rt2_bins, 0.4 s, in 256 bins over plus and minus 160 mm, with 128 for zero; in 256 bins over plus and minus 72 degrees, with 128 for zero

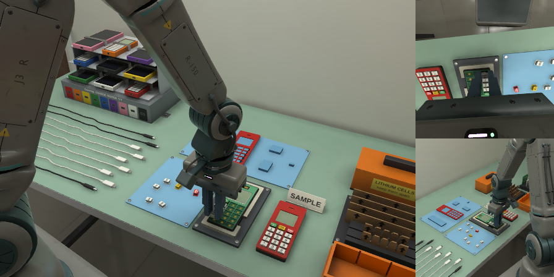R 396 -137 44, 0 0 -100, -12 99 0, 12. Base. Camera -50 -434 588, 67 47 -57, 58 -82 0

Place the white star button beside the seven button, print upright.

0 128 128 121 128 128 128 231 128 128 128
